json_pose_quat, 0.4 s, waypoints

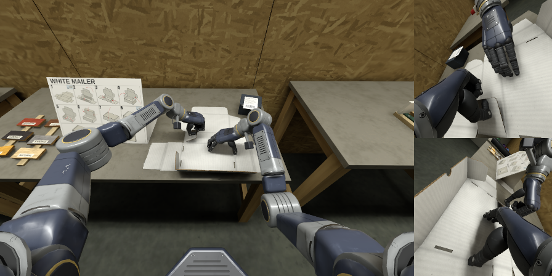R 549 -70 15, 2 3 -100, 18 98 3, 96, tips 16 -13 122, 21 105 124, 4 107 125, -13 107 122, -28 103 103. L 645 39 34, 4 -11 -99, -31 94 -12, 0, tips 17 -23 107, 20 -35 72, 5 -40 64, -9 -40 66, -21 -39 59. Base. Head 0 48. Camera 108 1 592, 67 0 -74, 0 -100 0
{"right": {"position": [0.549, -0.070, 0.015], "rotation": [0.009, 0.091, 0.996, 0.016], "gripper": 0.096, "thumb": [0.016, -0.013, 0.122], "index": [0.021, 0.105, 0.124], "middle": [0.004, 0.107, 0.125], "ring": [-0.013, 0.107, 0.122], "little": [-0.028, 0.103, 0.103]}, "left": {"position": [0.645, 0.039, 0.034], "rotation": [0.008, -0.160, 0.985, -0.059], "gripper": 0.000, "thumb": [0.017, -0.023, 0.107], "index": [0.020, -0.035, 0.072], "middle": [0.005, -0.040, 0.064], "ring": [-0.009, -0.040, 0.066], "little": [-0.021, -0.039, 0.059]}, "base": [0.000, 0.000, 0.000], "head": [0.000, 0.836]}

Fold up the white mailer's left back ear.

{"right": {"position": [0.546, -0.072, -0.006], "rotation": [-0.004, 0.087, 0.996, 0.003], "gripper": 0.090, "thumb": [0.012, -0.008, 0.123], "index": [0.021, 0.106, 0.124], "middle": [0.005, 0.092, 0.128], "little": [-0.028, 0.104, 0.103]}, "left": {"position": [0.646, 0.028, 0.010], "rotation": [0.012, -0.159, 0.983, -0.086], "thumb": [0.017, -0.023, 0.106], "middle": [0.005, -0.041, 0.065]}}
